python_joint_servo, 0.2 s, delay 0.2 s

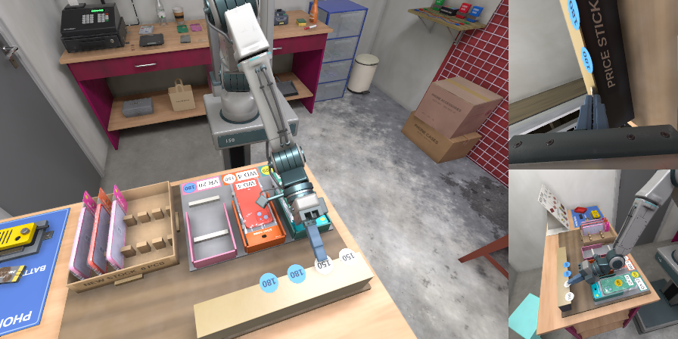R joints 15 39 22 115 9 -38 80, 723 25 101, 91 3 -40, -40 16 -90, 0. Torso joints 517. Base. Camera 899 -163 595, -67 18 -73, 26 96 -1
arm.servo_j([0.263, 0.674, 0.378, 1.999, 0.165, -0.670, 1.399])
arm.gripper.move(0.000)
torso.move(0.517)
base.move(0.000, 0.000, 0.000)

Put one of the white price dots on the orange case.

arm.servo_j([0.241, 0.638, 0.349, 1.992, 0.186, -0.591, 1.344])
